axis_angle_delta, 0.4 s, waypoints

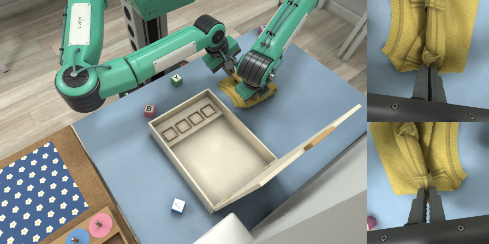R 466 17 824, 14 43 -89, -5 -89 -44, 6. L 584 25 822, -14 42 -89, 3 90 42, 2. Camera 882 -466 1474, -43 30 -85, 56 83 1

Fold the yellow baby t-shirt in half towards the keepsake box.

right position: 0.0 -1.0 -2.4; rotation: 0.98 0.13 -0.15 2.0; gripper: 0.5
left position: -0.1 -0.9 -2.2; rotation: 1.00 -0.02 -0.02 2.4; gripper: 0.2
